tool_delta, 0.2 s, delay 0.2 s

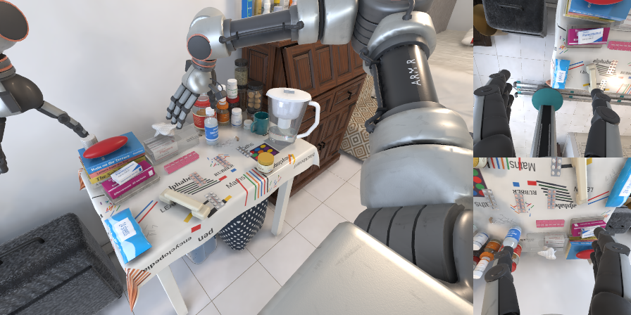R -122 340 608, -26 96 14, -67 -8 -74, 126, tips 0 -75 145, 23 74 147, 0 74 147, -23 74 147. L -409 297 388, 0 100 0, 74 0 67, 126, tips 0 76 145, 23 -74 147, 0 -74 147, -23 -74 147. Base. Camera 993, 0 65 76, 100 0 0

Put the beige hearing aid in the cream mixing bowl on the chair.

R500497501499500500500t500500500i500500500m500500500r500500500 L500503500501500500500 B497399551
